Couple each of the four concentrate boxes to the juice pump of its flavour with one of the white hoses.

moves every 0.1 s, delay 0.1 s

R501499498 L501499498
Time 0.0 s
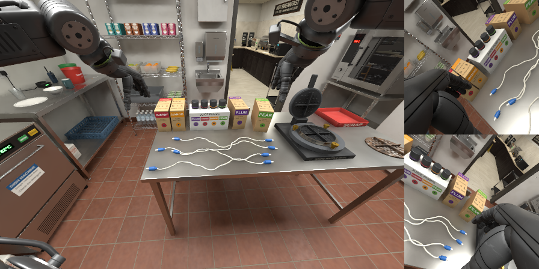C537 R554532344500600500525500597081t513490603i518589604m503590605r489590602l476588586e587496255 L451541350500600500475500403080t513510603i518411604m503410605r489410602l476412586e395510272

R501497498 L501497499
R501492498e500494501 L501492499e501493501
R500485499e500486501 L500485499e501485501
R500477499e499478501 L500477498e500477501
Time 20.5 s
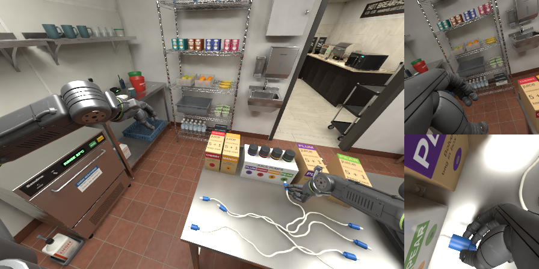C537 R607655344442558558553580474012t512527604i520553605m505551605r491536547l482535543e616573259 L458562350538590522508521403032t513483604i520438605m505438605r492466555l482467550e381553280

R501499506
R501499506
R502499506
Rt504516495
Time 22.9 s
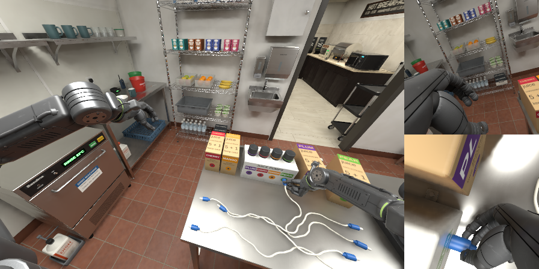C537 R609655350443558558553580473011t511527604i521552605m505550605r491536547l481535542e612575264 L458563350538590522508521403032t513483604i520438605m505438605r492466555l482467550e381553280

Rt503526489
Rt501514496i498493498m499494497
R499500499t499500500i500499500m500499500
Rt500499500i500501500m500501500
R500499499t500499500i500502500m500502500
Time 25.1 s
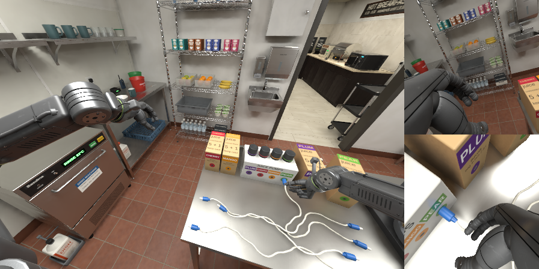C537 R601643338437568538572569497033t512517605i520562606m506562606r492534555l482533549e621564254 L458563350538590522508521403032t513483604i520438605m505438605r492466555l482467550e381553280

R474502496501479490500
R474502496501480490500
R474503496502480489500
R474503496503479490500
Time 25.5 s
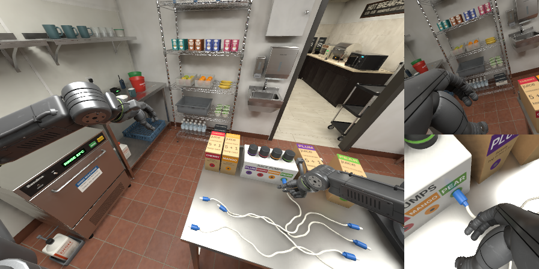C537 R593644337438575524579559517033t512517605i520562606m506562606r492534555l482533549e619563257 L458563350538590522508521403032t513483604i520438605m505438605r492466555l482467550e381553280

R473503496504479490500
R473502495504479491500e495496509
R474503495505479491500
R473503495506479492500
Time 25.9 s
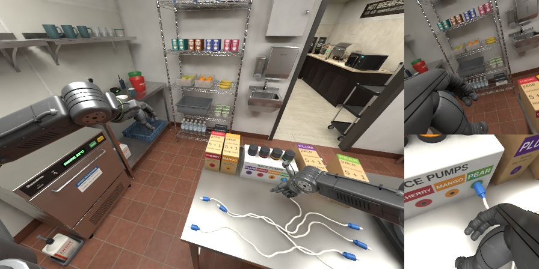C537 R584645335444582512579549538033t512517605i520562606m506562606r492534555l482533549e618562260 L458562350538590522508521403032t513483604i520438605m505438605r492466555l482467550e381553280

R473503495507479493500
R473503495508479494500
R474503494508479494500
R474503494509479495500
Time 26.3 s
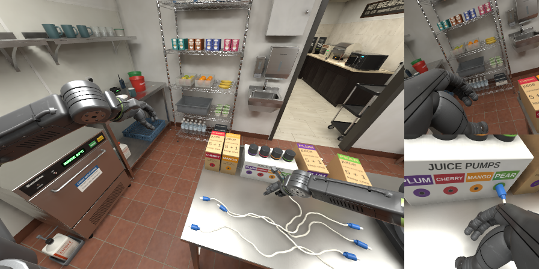C537 R575646334449586505570538560033t512517605i520562606m506562606r492534555l482533549e617562262 L458562350538590522508521403032t513483604i520438605m505438605r492466555l482467550e382553280

R474503494510479496500
R475503494510480496500e497505503
R475503494510480496500
R474504494510480496500
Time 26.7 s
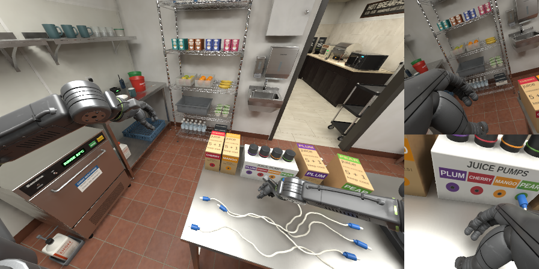C537 R566648332454589503555526579033t512517605i520562606m506562606r492534555l482533549e616564262 L458562350538590522508521403032t513483604i520438605m505438605r492466555l482467550e382553280

R474504494510479496500
R474503494510479497500
R475503494510479497500
R475503494510480497500
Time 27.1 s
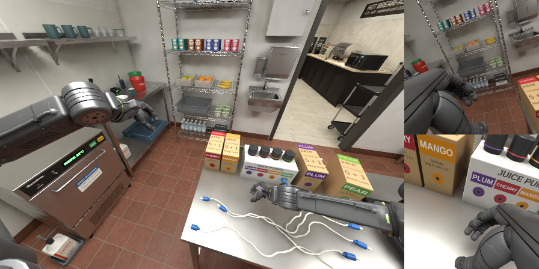C537 R558649331458591502534514593033t512517605i520562606m506562606r492534555l482533549e615567263 L458562350538590522508521403032t513483604i520438605m505438605r492466555l482467550e382553280

R475503494510480496500e495508505
R480502495509483497500e495506505
R487501496
hold
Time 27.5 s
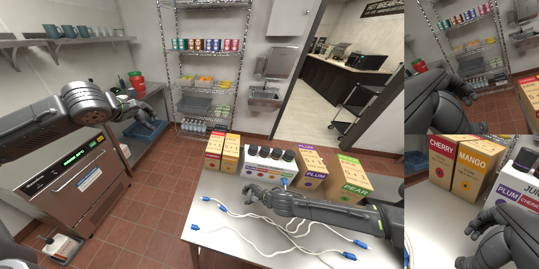C537 R550650329461592503512502599033t512517605i520562606m506562606r492534555l482533549e614570264 L458562350538590522508521403032t513483604i520438605m505438605r492466555l482467550e382553280

R499500498
hold
hold
B500501500
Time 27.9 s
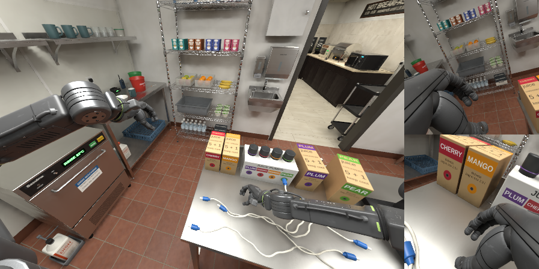C537 R548651329461592503508500600033t512517605i520562606m506562606r492534555l482533549e613570264 L458562350538590522508521403032t513483604i520438605m505438605r492466555l482467550e382553280

B499508500
B498521499
B498535498
B497545498
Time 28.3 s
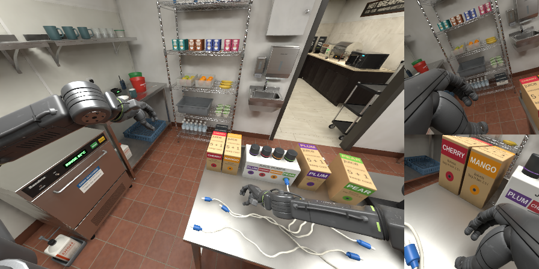C537 R547651329460592503508500600033t512517605i520562606m506562606r492534555l482533549e612570265 L457562350537590523508521403032t513483604i520438605m505438605r492466555l482467550e380553280

B497549499
B497546499
B497537499
B498524499
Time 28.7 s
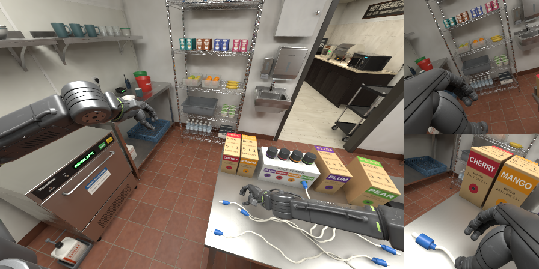C538 R549650329462592503509500600033t512517605i520562606m506562606r492534555l482533549e618570263 L459563350538590522509520402032t513483604i520438605m505438605r492466555l482467550e386553279

B499510499
hold
hold
hold
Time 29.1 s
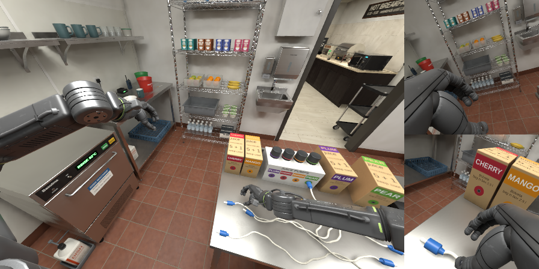C537 R549651329461592503509500600033t512517605i520562606m506562606r492534555l482533549e614570264 L459562350537590522508521403032t513483604i520438605m505438605r492466555l482467550e382553281

hold
hold
hold
hold
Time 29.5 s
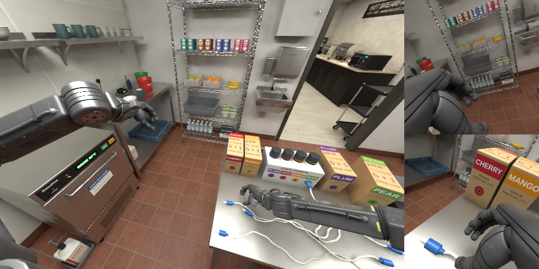C537 R548651329461592503509500600033t512517605i520562606m506562606r492534555l482533549e614570264 L458562350538590522508521403032t513483604i520438605m505438605r492466555l482467550e382553280

hold
hold
hold
hold
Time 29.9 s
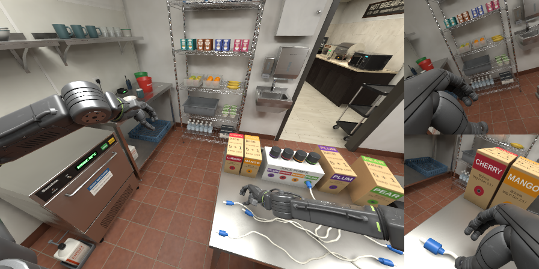C537 R548651329461592503508500600033t512517605i520562606m506562606r492534555l482533549e613570264 L458562350538590522508521403032t513483604i520438605m505438605r492466555l482467550e381553280

R493508500500502500500
R486516502500504500500
R480524503500505500500
R479527503501505500500
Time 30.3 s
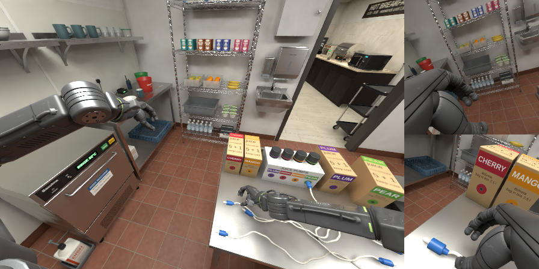C537 R545654330461592504511500599033t512517605i520562606m506562606r492534555l482533549e612573265 L458562350538590522508521403032t513483604i520438605m505438605r492466555l482467550e382553280

R481527502
R485523501501502500500
R488519501e486515507
R491516500
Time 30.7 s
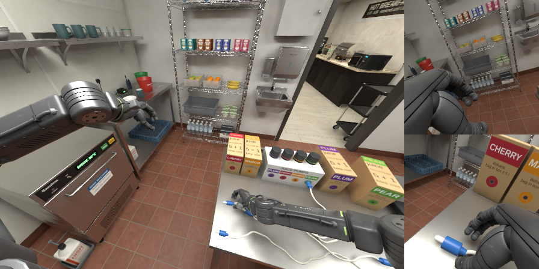C537 R539663331461592506515500599033t512517605i520562606m506562606r492534555l482533549e606583268 L458562350538590522508521403032t513483604i520438605m505438605r492466555l482467550e382553280

hold
R497505499
Rm499500500
Rm499500500
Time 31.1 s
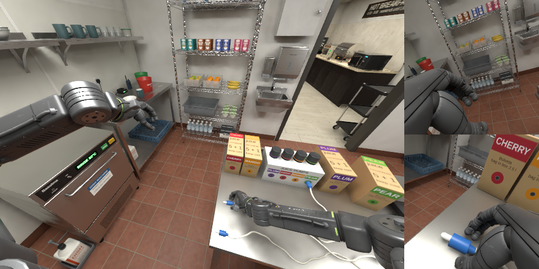C537 R537666331461592506515499599033t512517605i520562606m506562605r492534555l482533549e603585269 L458562350538590522508521403032t513483604i520438605m505438605r492466555l482467550e382553280

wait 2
Rt500507500i499493500m500494500
Rt500513500i499487500m500489501
Rt500513499m500488500
R501501498499500500500t500506499m500495500
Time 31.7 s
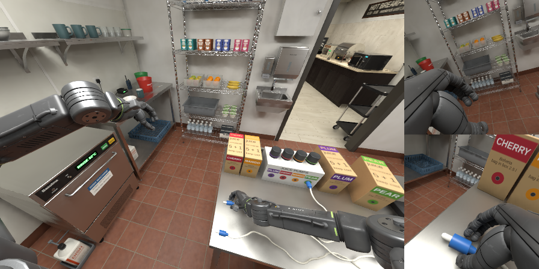C537 R537666331461592507515499599022t512522605i520556606m506558605r492534555l482533549e603586269 L458562350538590522508521403032t513483604i520438605m505438605r492466555l482467550e382553280

Rt501502499i500496499m500497500
Rt501509498i499493498m500497499r500500499
Rt502516495i498490496m499494497r500500497l501500498
Rt503521493i498488496m499492497
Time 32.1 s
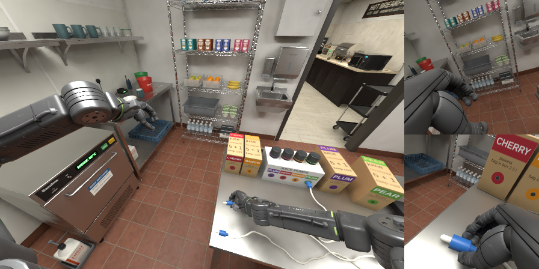C537 R537666331462592506515500599015t512524605i520552606m506552605r492534555l482533549e603585269 L458562350538590522508521403032t513483604i520438605m505438605r492466555l482467550e382553280

R501495498499502501500
R502484499498504502500i498487496m500495498r500500498l501500498
R503476500497509505500t503516495i498488496m500496498r500500498
R506472501495514507500t503514496i498490497m500497499r500500498l500500498
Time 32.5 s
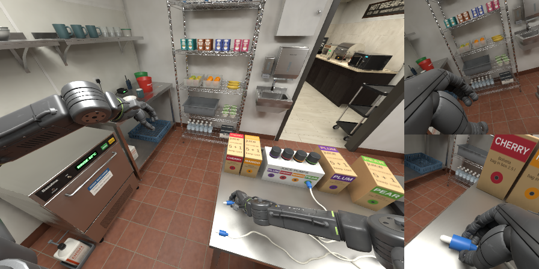C537 R537664331461592506517501599012t512527604i521552606m505551605r492534552l483533547e604584269 L458562350538590522508521403032t513483604i520438605m505438605r492466555l482467550e382553280

R508475502493517509500r500500498l500500498
R510481504492519510500r500500498e506491498
R511487505492519511500m500496498r500500498l500501498e504494498
R512491505493520511500e503497498
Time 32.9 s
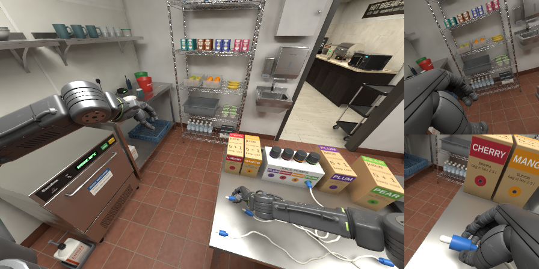C537 R539656332454588507534510594013t512526605i521552606m505551605r492533550l482533545e607581268 L458562350538590522508521403032t513483604i520438605m505438605r492466555l482467550e382553280

R513495505493520511500
R513497505493520510500i497489496r500501499l500501499
R513499505492520510500
R513499506492520510500
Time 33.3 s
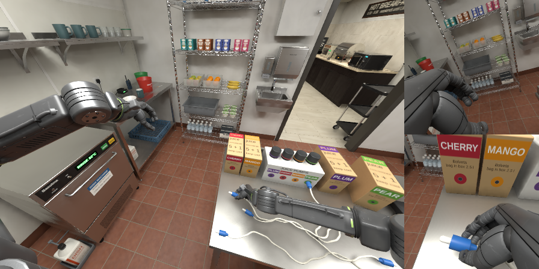C537 R543654334445582512553524582013t512526605i521552606m505551605r492534549l482534543e608580267 L458562350538590522508521403032t513483604i520438605m505438605r492466555l482467550e382553280

R513500506492520511500
R513500506493520511500t504514496r499501499
R513500505493520510500
R513500505493520510500e500500500
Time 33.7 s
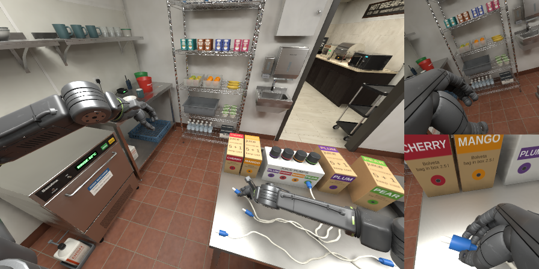C537 R547654337438576518566538565013t512526605i520552606m505551605r492535548l482535543e609582265 L458562350538590522508521403032t513483604i520438605m505438605r492466555l482467550e382553280

R512499505492519510500
R512499505492519510500
R512499505492520510500
R512500505493520511500
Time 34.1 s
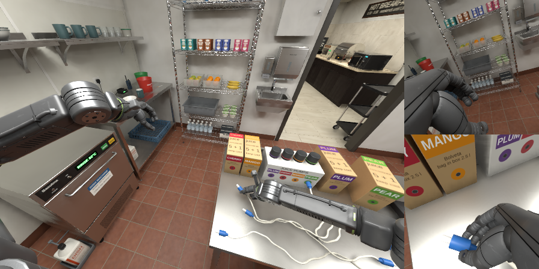C537 R551654339434571526573552544013t512526605i520552606m505551605r491535547l482535543e609582265 L458562350538590522508521403032t513483604i520438605m505438605r492466555l482467550e382553280

R513500505493520511500
R512499506493520511500
R512500506492520510500
R512500506492520510500
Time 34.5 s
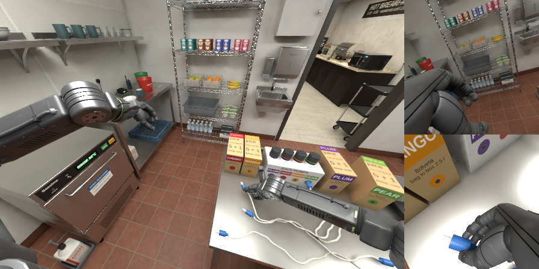C537 R555653342433565536574564521013t512526605i520552606m505551605r491535547l482535543e609583264 L458562350538590522508521403032t513483604i520438605m505438605r492466555l482467550e382553280

R512500507492520510500m500497499r500501500e497501503
R512500508493520510500e497500504
R512500511493519510500t503515495i498488496e495500506
R513501514493519510500t503514496i498489496
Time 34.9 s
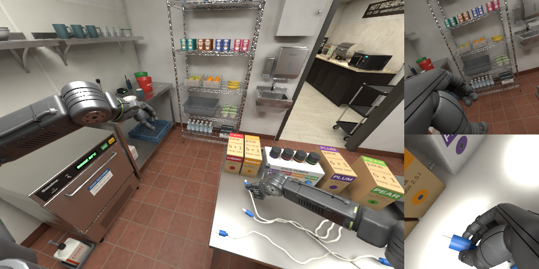C537 R559654345435561546568574498013t512526605i520552606m505551605r491536547l482535543e608584265 L458562350538590522508521403032t513483604i520438605m505438605r492466555l482467550e382553280

R512502518493517509500
R510503521495514507500t504516495i498488496m500496499
R507502519497509505500t504518494i498487495m500495498
Rt504519493i498486495
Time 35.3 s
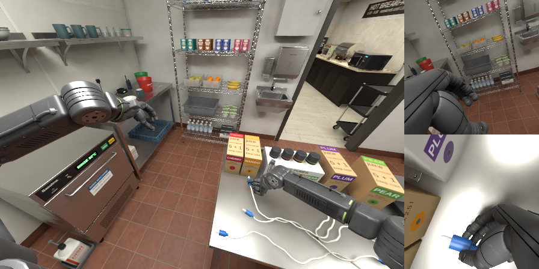C537 R563654351439558554557579479013t512526605i520552606m505551605r491536547l482535543e605585268 L458562350538590522508521403032t513483604i520438605m505438605r492466555l482467550e382553280

R501500504m499494498
Rt504514496i497489496m499497499
hold
hold
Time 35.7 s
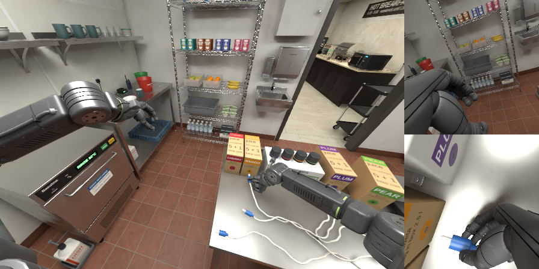C537 R564655354440557556554580475012t512527605i521552606m505551605r491536547l482535543e603585269 L458562350538590522508521403032t513483604i520438605m505438605r492466555l482467550e382553279

hold
R503500506499502500500
R505500512498504500500
R505500513
